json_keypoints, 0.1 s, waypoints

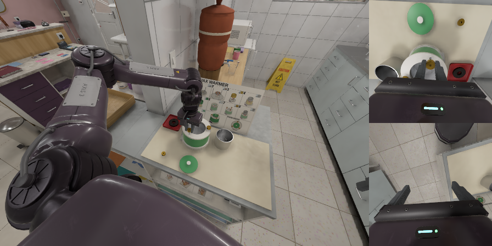R 459 -353 336, 0 0 -100, 0 100 0, 110. L 483 252 174, 1 0 -100, -14 99 0, 22. Base. Head 34 48. Camera 122 43 689, 56 37 -74, 55 -83 0
{"right": {"points": [458.8, -352.8, 455.8, 458.8, -418.0, 335.9, 458.7, -288.0, 335.7]}, "left": {"points": [481.6, 252.5, 294.1, 479.6, 273.2, 174.0, 485.4, 231.4, 174.2]}, "base": [0.0, 0.0, 0.000], "head": [0.586, 0.837]}

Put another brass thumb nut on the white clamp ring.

{"right": {"points": [458.4, -352.9, 456.1, 458.2, -417.9, 336.1, 458.2, -287.9, 336.1]}, "left": {"points": [482.0, 252.0, 286.7, 480.5, 268.1, 166.7, 484.5, 235.6, 166.8]}, "base": [-0.1, 0.0, 0.000]}
